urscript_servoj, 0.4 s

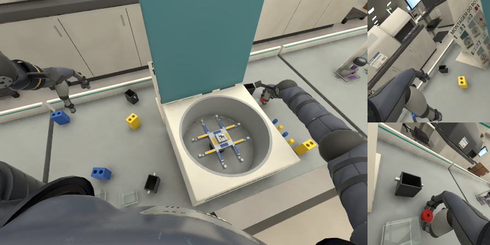R joints 58 23 -66 37 45 -39 32, 735 -291 18, 0 0 -100, 99 -14 0, 26, tips 15 27 124, 24 67 125, 6 68 125, -10 40 61, -21 40 55. L joints 81 108 -83 135 66 -59 44, 379 421 278, 0 1 -100, -99 -15 0, 86, tips 15 4 125, 24 -97 125, 6 -97 126, -10 -40 66, -22 -39 60. Torso joints 751. Base. Camera 117 14 668, 51 11 -85, 21 -98 0
servoj([1.0122, 0.3946, -1.1514, 0.6444, 0.7803, -0.6817, 0.5508]) # right
rq_move(187) # right
set_thumb([0.015, 0.027, 0.124]) # right
set_index([0.024, 0.067, 0.125]) # right
set_middle([0.006, 0.068, 0.125]) # right
set_ring([-0.010, 0.040, 0.061]) # right
set_little([-0.021, 0.040, 0.055]) # right
servoj([1.4222, 1.8775, -1.4450, 2.3596, 1.1578, -1.0279, 0.7599]) # left
rq_move(26) # left
set_thumb([0.015, 0.004, 0.125]) # left
set_index([0.024, -0.097, 0.125]) # left
set_middle([0.006, -0.097, 0.126]) # left
set_ring([-0.010, -0.040, 0.066]) # left
set_little([-0.022, -0.039, 0.060]) # left
set_torso([0.751])
set_base([0.000, 0.000, 0.0000])

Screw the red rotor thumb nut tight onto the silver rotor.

servoj([1.0408, 0.4917, -1.1335, 0.8562, 0.7589, -0.8227, 0.6066]) # right
rq_move(227) # right
set_thumb([0.017, 0.045, 0.119]) # right
set_index([0.022, 0.058, 0.123]) # right
set_middle([0.006, 0.058, 0.121]) # right
set_ring([-0.010, 0.040, 0.058]) # right
set_little([-0.021, 0.041, 0.052]) # right
rq_move(27) # left
set_thumb([0.015, 0.005, 0.125]) # left
set_little([-0.022, -0.040, 0.059]) # left
set_base([0.000, 0.000, -0.0004])
